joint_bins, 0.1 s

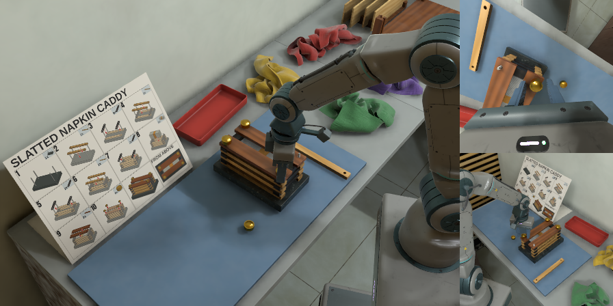R joints -10 13 -24 126 8 42 155, 431 -77 139, 0 0 -100, -11 99 0, 42. Torso joints 502. Base. Camera 350 760 1091, 17 -66 -73, -97 -24 0

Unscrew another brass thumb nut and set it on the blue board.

130 128 130 128 128 128 118 5 128 128 128 128
